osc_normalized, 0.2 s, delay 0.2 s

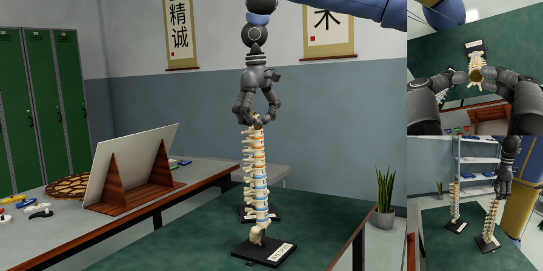R 589 155 415, 0 0 -100, 53 85 0, 26, tips 0 -26 158, 15 18 158, -15 25 161. Base. Camera 304 1236 596, 39 -90 -18, -92 -38 -7

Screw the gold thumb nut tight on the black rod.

[-0.007, 0.003, 0.183, 0.002, 0.001, -0.005, 0.22, 0.000, 0.000, 0.000, 0.000, -0.015, 0.001, 0.000, 0.004, 0.008, 0.000, 0.000, 0.000]
